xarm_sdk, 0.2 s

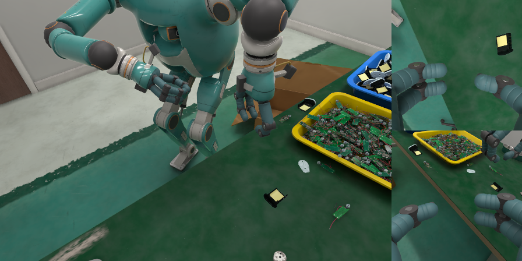R 428 290 151, -27 87 -42, 86 41 30, 41, tips 0 -31 134, 12 27 130, -12 27 130. L 458 485 144, -1 0 -100, 67 74 -1, 31, tips 0 29 130, 12 -19 131, -12 -19 131. Camera 889 628 545, -60 -42 -68, -51 86 -8
right.set_servo_cartesian([428.1, 290.3, 151.3, 144.4, -59.2, 147.1])
right.set_gripper_position(275)
right.move_thumb(0.0, -30.7, 134.3)
right.move_index(11.5, 27.2, 130.0)
right.move_middle(-11.5, 27.2, 130.0)
left.set_servo_cartesian([458.1, 485.1, 144.3, -179.6, -0.1, 137.7])
left.set_gripper_position(206)
left.move_thumb(0.0, 28.8, 129.6)
left.move_index(11.5, -18.8, 130.9)
left.move_middle(-11.5, -18.8, 130.9)

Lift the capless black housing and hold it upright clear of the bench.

right.set_servo_cartesian([425.9, 334.4, 138.2, 141.7, -72.2, 146.7])
right.set_gripper_position(294)
right.move_thumb(0.0, -30.7, 129.3)
right.move_index(11.5, 29.3, 130.7)
right.move_middle(-11.5, 29.3, 130.7)
left.set_servo_cartesian([474.6, 500.5, 129.3, -179.6, -0.1, 159.7])
left.set_gripper_position(155)
left.move_thumb(0.0, 24.6, 130.3)
left.move_index(11.5, -16.7, 130.9)
left.move_middle(-11.5, -16.7, 130.9)
